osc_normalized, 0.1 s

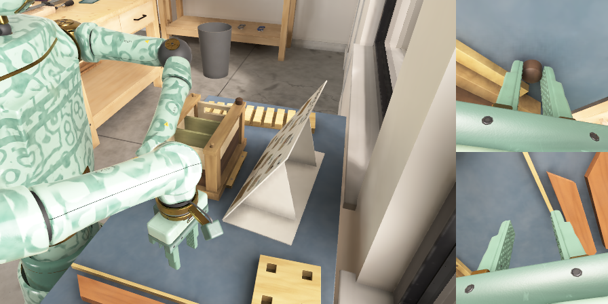R 481 -271 155, -1 -1 -100, -45 -89 1, 44. L 366 7 20, -7 25 -97, -96 -27 0, 23. Base. Camera 591 -650 682, -5 80 -60, 100 7 0

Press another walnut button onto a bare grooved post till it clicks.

[0.000, 0.000, 0.000, 0.000, 0.000, 0.000, 0.19, 0.003, -0.001, 0.049, 0.000, 0.000, 0.000, 1.00, 0.000, 0.000, 0.000]
